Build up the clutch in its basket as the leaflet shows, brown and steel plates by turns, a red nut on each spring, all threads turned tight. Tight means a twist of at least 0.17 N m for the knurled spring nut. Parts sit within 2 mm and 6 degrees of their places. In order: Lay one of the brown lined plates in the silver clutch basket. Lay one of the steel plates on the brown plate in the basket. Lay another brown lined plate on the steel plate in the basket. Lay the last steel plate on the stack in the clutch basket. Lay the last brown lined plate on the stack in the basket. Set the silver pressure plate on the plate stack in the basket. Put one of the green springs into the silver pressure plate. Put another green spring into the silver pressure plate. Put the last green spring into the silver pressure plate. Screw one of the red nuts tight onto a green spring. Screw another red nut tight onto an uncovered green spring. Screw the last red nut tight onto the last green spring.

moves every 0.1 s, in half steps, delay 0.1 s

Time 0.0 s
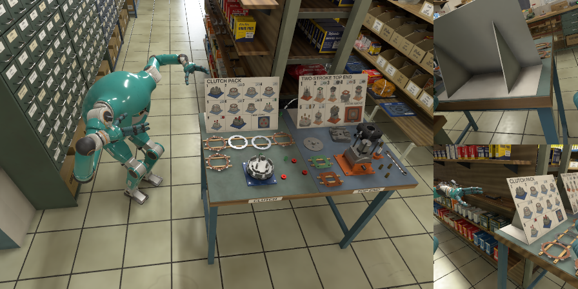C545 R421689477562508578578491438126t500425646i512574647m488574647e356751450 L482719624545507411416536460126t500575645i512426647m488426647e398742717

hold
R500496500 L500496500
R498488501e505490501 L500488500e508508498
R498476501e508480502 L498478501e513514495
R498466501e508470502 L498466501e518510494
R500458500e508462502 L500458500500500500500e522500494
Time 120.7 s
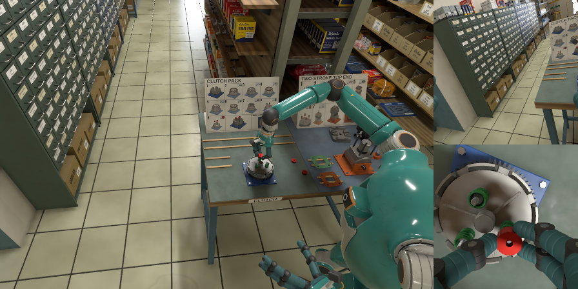C545 R566727465497600501458498591015t500485644i512515646m488517646e635650487 L555670322446507584580536549126t500575645i512426647m488426647e630720245

R500500500498610501500
R500500500500612500500
R500500500500612500500t500507497i500494498m500492497e495486491
R500500500498602501500t500506498i500496499m500494498
R502498499498562501500t500502500i500499500m500498500
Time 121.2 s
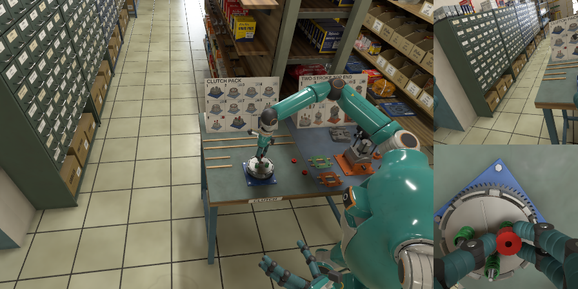C545 R565727465499600501556500583014t500484644i512515646m488516646e634647485 L555670322446507584580536549126t500575645i512426647m488426647e630720245

R502498499500512500500t500499500i500501500m500501500
R502500496502454499500t500498500i500503500m500503500
R502500496502412499500t500498500i500503500m500503500e502506503
R503500498502394499500
R502500499500390500500m500501500
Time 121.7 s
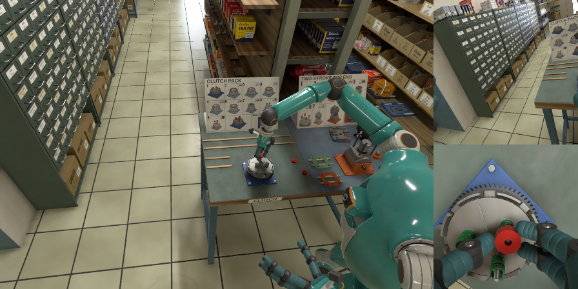C545 R565727465499600501551500586020t500481645i512518646m488519646e634647485 L556670322446507584580536549126t500575645i512426647m488426647e630720245

R502502499501390497500t500500499
R502500499501390497500i500499499e503508505
R502498499501390497500
R503500501502390499500
R503500501502390499500e504510507
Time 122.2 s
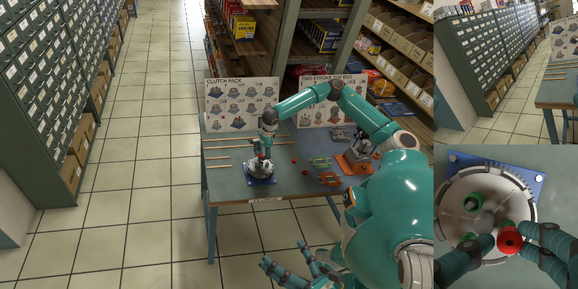C545 R566727465498600501453498588022t500481644i512520646m488520646e635650487 L556670322446507584580536549126t500575645i512426647m488426647e630720245

R503500501501390497500
R501500502501390497500i500499500
R502500503501390497500i500498500e503508505
R502500503499390498500m500499500
R499500503499390498500i500499500
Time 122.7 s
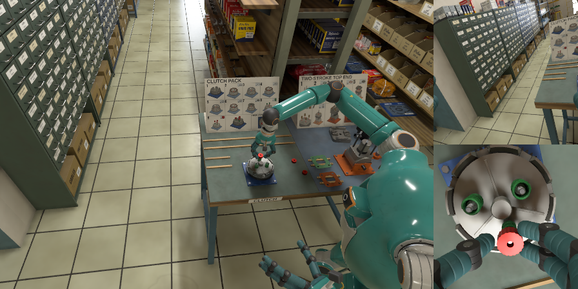C545 R566727465498600501400498506021t500481644i512519646m488520646e636653489 L556670322446507584580536549126t500575645i512426647m488426647e630720245

R499500503502390499500e500506500
R499500503502390499500
R498500501502390499500
R498504501501390497500e496510500
R497498502502390499500
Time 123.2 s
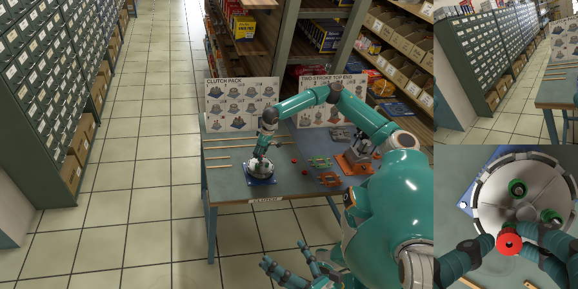C545 R566727466498600500443499418021t500481644i512518646m488520646e636656490 L556670322446507584580536549126t500575645i512426647m488426647e630720245

R497498502502390499500t500499501i500502500
R497500499502390499500t500498501m500501500e497506499
R497500499501390497500
R496500498501390497500
R498502497502390499500t500499500i500501500e497506499
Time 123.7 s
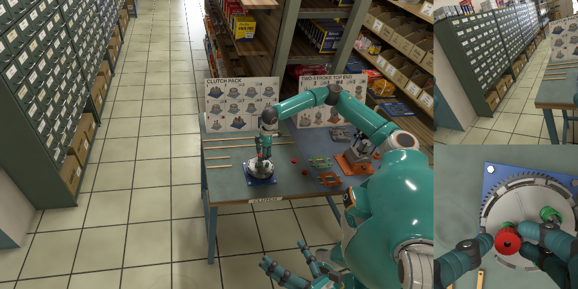C545 R565727466499600500541501409023t500480645i512520646m488520646e636658490 L556670322446507584580536549126t500575645i512426647m488426647e630720245

R499500498502390499500m500501500
R499498498502390499500t500503501i500497501m500497501
R499502498501390497500m500496501
R499500498501398497500t500504500i500496500m500496500e500502500
R499500498500436500500t500506498i500495498m500495498
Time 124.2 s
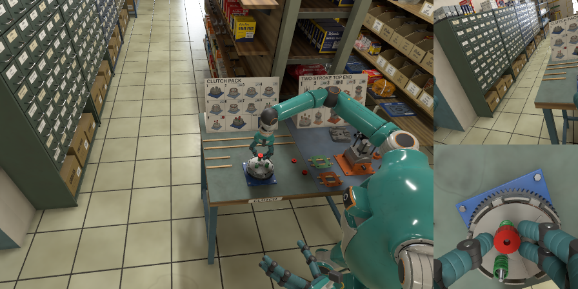C545 R565727465499600501599501488021t500481646i512519647m488519647e635660490 L556670322446507584580536549126t500575645i512426647m488426647e630720245

Rt500501500i500498500m500498500
R502500499500496500500t500501500m500499500
Rt500502499i500498499m500498499
R500500500t500506497i500496498m500496498
R500500500500508500500t500506498
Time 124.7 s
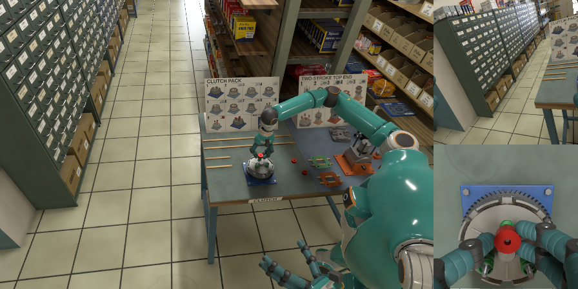C545 R565727465499600501599501517018t500482646i512517647m488517647e635660490 L556670322446507584580536549126t500575645i512426647m488426647e630720245

R500498500498546501500t500507498i500496499m500496499
R499498503499588503500t500509497i500494498m500494498
R499500503499606503500t500507497m500495498e499490498
R501500502498610501500t500505498i500496499m500497499
R501498502498610501500
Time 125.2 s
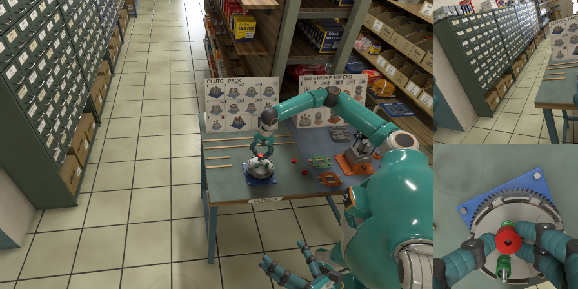C545 R565727466498600501593502464015t500484645i512516646m488515646e635659490 L556670322446507584580536549126t500575645i512426647m488426647e630720245

R502500503499610503500t500506498i500496499e502490499
R502500503501612502500t500507498i500495499m500496499
R503500501498612501500
R503500501498610501500t500505498e500492500
R503500501499610503500i500497499m500496499
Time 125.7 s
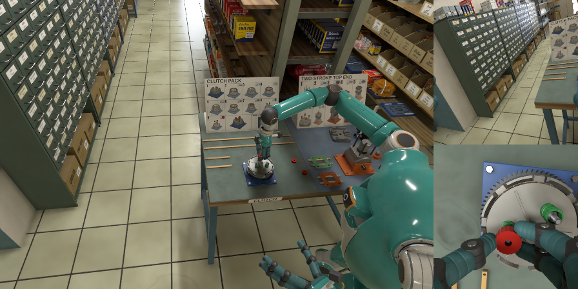C545 R565727466498600501517501401015t500484645i512516646m488516646e636658490 L556670322446507584580536549126t500575645i512426647m488426647e630720245

R503500501499610503500t500504499m500497499
R503500501499612503500t500503499i500498499e501490497
R503500501498610501500
R502500499498610501500t500502499m500497499
R502500499498612501500e498488497
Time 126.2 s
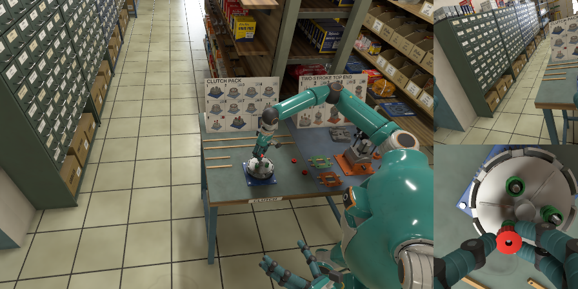C545 R566727466498600501425499434016t500484645i512517647m488516646e636655489 L556670322446507584580536549126t500575645i512426647m488426647e630720245

R502500499499610503500
R502500499499610503500t500504499i500497499m500496499
R502500499499610503500i500496499e500490496
R502500499498612501500
R500500500498612501500
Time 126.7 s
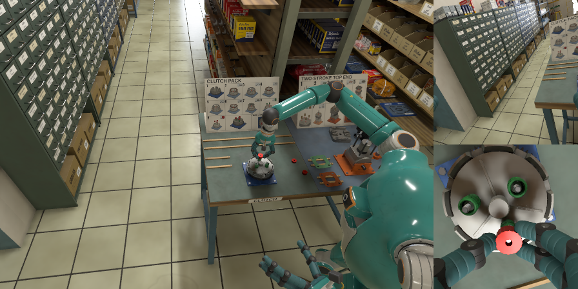C545 R566727465498600501405498530015t500484645i512516646m488516646e636653489 L556670322446507584580536549126t500575645i512426647m488426647e630720245

R500500500498610501500e494488494
R500500500501610502500t500502499i500497499m500497499
R500500500501610502500m500498499
R500500500499610503500t500502499i500498499e496488493
R500500500498610501500
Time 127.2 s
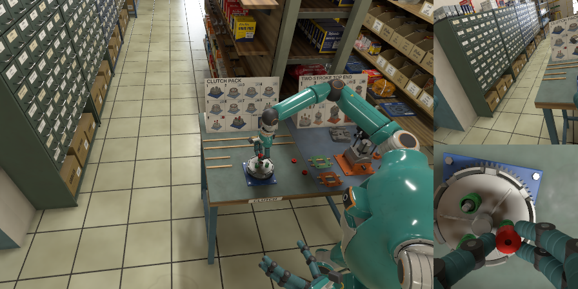C545 R566727465498600501477498597016t500483645i512516647m488516646e635650487 L556670322446507584580536549126t500575645i512426647m488426647e630720245

R500500500498610501500t500504499
R500500500499610503500t500505498i500496498m500498499e495486491
R500500500501604502500t500504499i500497499
R500500500500564500500t500501500i500499500m500499500
R500500500500512500500t500499500i500501500m500501500
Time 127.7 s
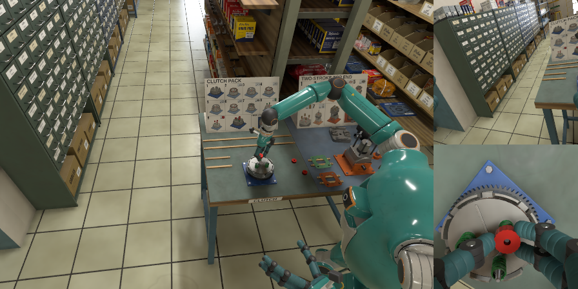C545 R565727465498600501570500572016t500483645i512516646m488515646e634647485 L556670322446507584580536549126t500575645i512426647m488426647e630720245

R502500499500454500500t500498500i500503500m500503500
R502500499501412497500t500497500i500504500m500504500e503508505
R502500499501392497500t500497500
R503500501501390497500
R503500501500390500500m500502500e504508507
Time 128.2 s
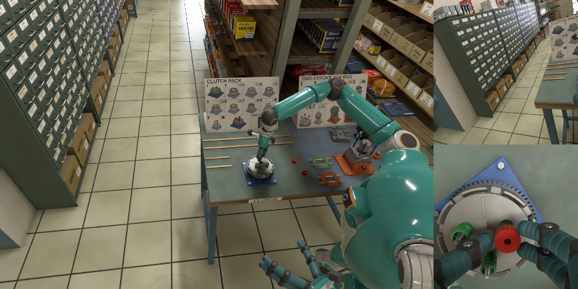C545 R566727465499600501532499595023t500479645i512520646m488519646e634648486 L556670322446507584580536549126t500575645i512426647m488426647e630720245

R501500502500390500500i500501500
R501500502501390497500
R503500501501390497500
R500500500501390497500e502506503
R501500502502390499500
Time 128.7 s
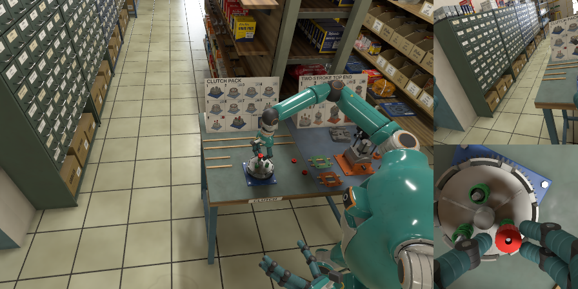C545 R566727465498600501435498576025t500478645i512521646m488520646e635652488 L556670322446507584580536549126t500575645i512426647m488426647e630720245

R501500502502390499500
R499500503501390497500e502508503
R499500503501390497500
R498500501501390497500
R499500503501392497500
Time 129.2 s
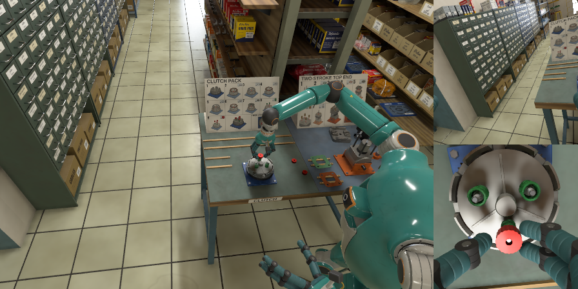C545 R566727466498600501401498484025t500478645i512521646m488520646e636654489 L556670322446507584580536549126t500575645i512426647m488426647e630720245

R498500501501390497500e500506500
R498500501501390497500
R496498500502390499500
R498502501502390499500e498506501
R498500501501390497500
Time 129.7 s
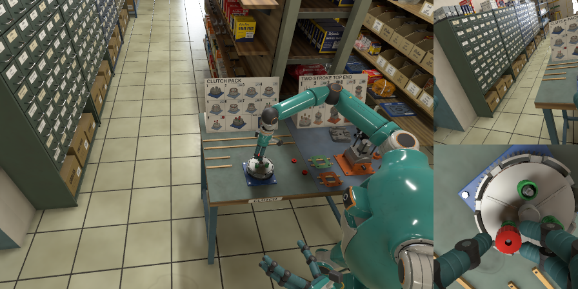C545 R566727466498600501462500408025t500478645i512521646m488520646e636657490 L556670322446507584580536549126t500575645i512426647m488426647e630720245

R497498499501392497500
R498502497501390497500
R498500497501390497500e500504500
R499500498502390499500
R499500498500390500500
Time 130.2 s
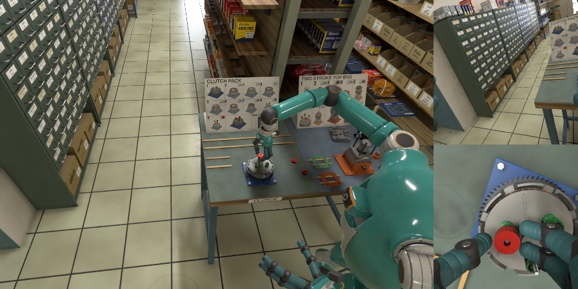C545 R565727466499600501559501419025t500478645i512521646m488520646e635659490 L556670322446507584580536549126t500575645i512426647m488426647e630720245

R500502500501390497500t500504500i500496500m500497500e500504500
R499498498501390497500t500505500i500490500m500490500
R498498497502398499500t500505500i500494500
R499502498500436500500t500505500i500498500m500496500
R500500500500476500500t500505498i500496498
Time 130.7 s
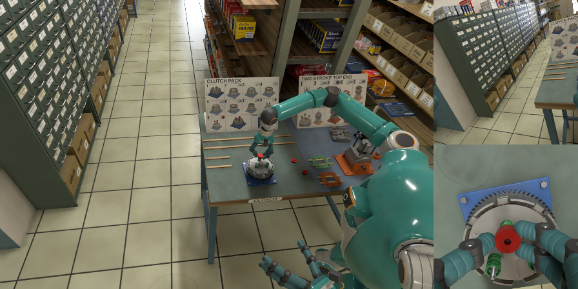C545 R565727465499600501600501506017t500482646i512516647m488515647e635660490 L556670322446507584580536549126t500575645i512426647m488426647e630720245

Rt500515494i500487495m500491496
Rt500523488i500480491m500483492
R500500500500508500500t500525487i500479491m500481492
R499500503500544500500t500523489i500480492m500483493e499492498
R499500503498584501500t500517492i500485494m500488495
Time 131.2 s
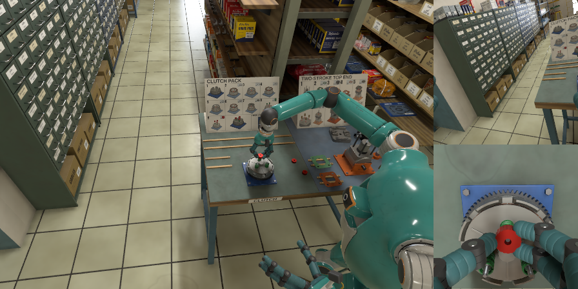C545 R565727465499600501599501515013t500485645i512515646m488514646e635661490 L556670322446507584580536549126t500575645i512426647m488426647e630720245

R499500503499604503500
R500500504499608503500t500520490i500483493m500486494e502492499
R502500503498608501500t500522489i500481492m500483493
R502500503498608501500t500524487i500479491m500481492
R502500503500608500500e502492499
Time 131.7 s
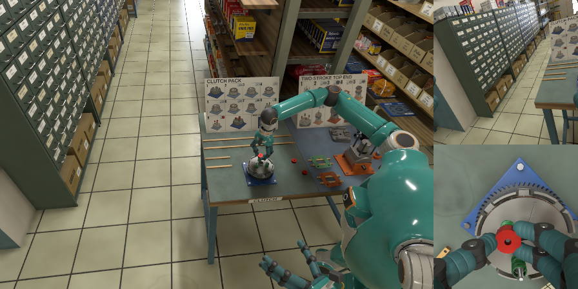C545 R565727466498600500573501432013t500484645i512515646m488514646e635659490 L556670322446507584580536549126t500575645i512426647m488426647e630720245

R504500502501610502500
R504500502499608503500t500524488
R504500502499608503500e503488501
R503500501498608501500
R504500500498608501500
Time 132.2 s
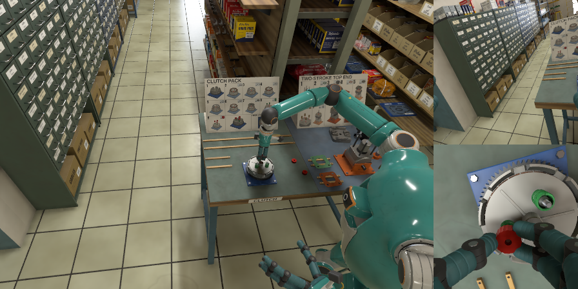C545 R565727466498600500481500402012t500485645i512515646m488514646e636657490 L556670322446507584580536549126t500575645i512426647m488426647e630720245

R504500500498608501500e502488499
R504500500500608500500
R503500498500608500500
R503500498499608503500
R503500498499608503500e500486496
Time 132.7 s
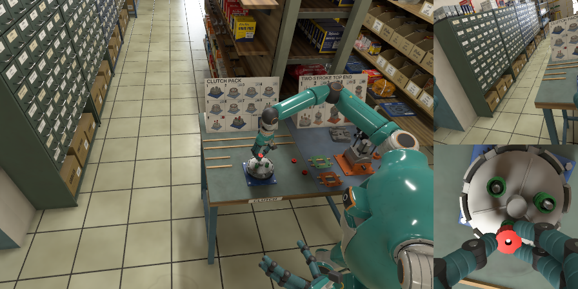C545 R566727466498600500407498463012t500485645i512515646m488514646e636655489 L556670322446507584580536549126t500575645i512426647m488426647e630720245

R502500499498606501500
R502500499500588500500
R502500499500568500500t500521490i500481492m500483493
R502500499500558500500t500517492i500484494m500486494
R502500499500556500500t500520490i500482492m500484493e498490497
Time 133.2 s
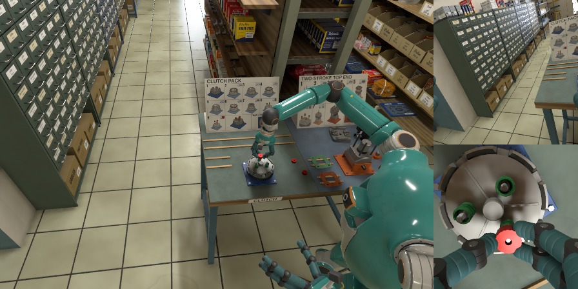C545 R566728465498600501411498546012t500485645i512515646m488514646e636653489 L556670322446507584580536549126t500575645i512426647m488426647e630720245

R500500500500554500500t500522489i500480491m500482492
R500500500498556501500t500524488i500479491m500481492
R500500500499556503500
R500500500501556502500
R500500500500556500500e499490494
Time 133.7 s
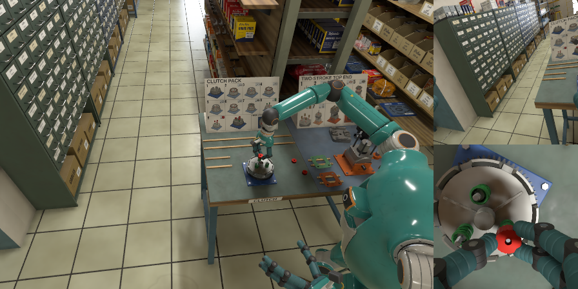C545 R566728465498600501446498584012t500485645i512515646m488514646e635651488 L556670322446507584580536549126t500575645i512426647m488426647e630720245

R500500500500556500500
R500500500500556500500
R500500500498554501500
R500500500498542501500
R501500502500528500500
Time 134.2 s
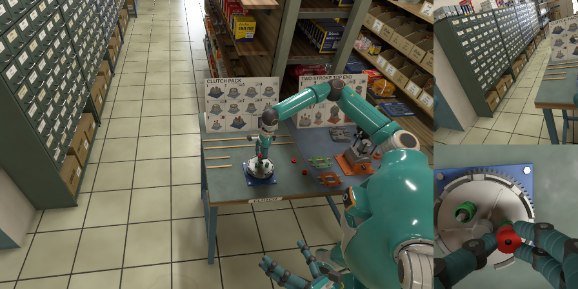C545 R566728465498600501494499600012t500485645i512515646m488514646e635650487 L556670322446507584580536549126t500575645i512426647m488426647e630720245

R501500502500522500500
R501500502500520500500
R501500502500518500500e500492496
R503500501500518500500
R503500501500520500500
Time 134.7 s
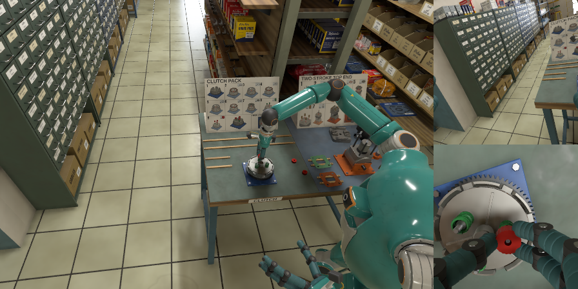C545 R565728465498600501515499599012t500485645i512514646m488514646e634649486 L556670322446507584580536549126t500575645i512426647m488426647e630720245

R503500501500520500500
R503500501500520500500
R500500500500500500500
hold
hold
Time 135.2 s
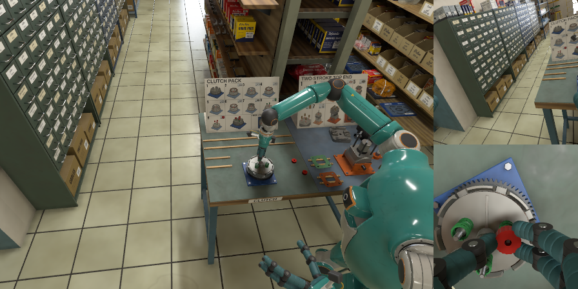C545 R565728465498600501527499596012t500485645i512514646m488514646e634649486 L555670322446507584580536549126t500575645i512426647m488426647e630720245

hold
Rm500480491
Rt500523489i500482492m500481491
Rt500511496i500491497m500491497
Rt500499500i500500501m500500501
Rt500499500i500502500m500502500
Rt500498500i500503500m500503500
Rt500497499i500504499m500503499
Rt500495500i500505500m500506500 L500500500
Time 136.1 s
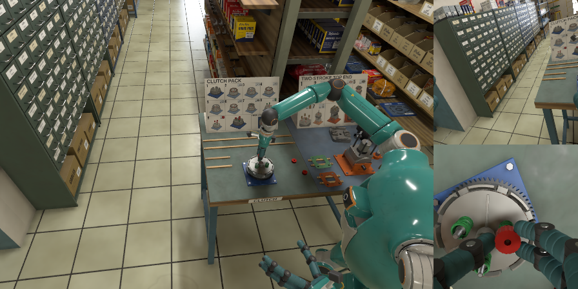C545 R565727465498600501525499597017t500482645i512517647m488516647e634649486 L556670322446507584580536549126t500575645i512426647m488426647e630720245

Rt500495500i500505500
Rt500499500i500501500m500500501
R508486502500496500500t500509500i500495500m500495500
R517464506500488500500t500508501i500493500m500496500
R535460512500468500500t500506498i500494498m500494498
